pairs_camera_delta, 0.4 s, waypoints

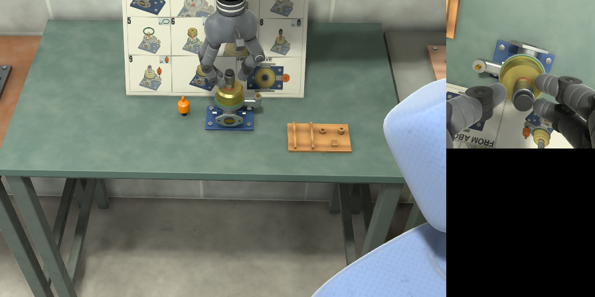R 17 -167 1383, 1 67 75, -98 14 -11, 29, tips 0 -27 176, 15 25 178, -15 25 178. Base. Camera 1070, -1 -66 -75

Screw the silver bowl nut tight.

position x=-1 y=-2 z=+2 rotation rx=-0.7 ry=-31.7 rz=-36.0 grip=+1 thumb thumb_x=+0 thumb_y=+0 thumb_z=+0 index index_x=+0 index_y=+0 index_z=+0 middle middle_x=+0 middle_y=+0 middle_z=+0 | base forward=+0 left=+0 turn_left=+0.0
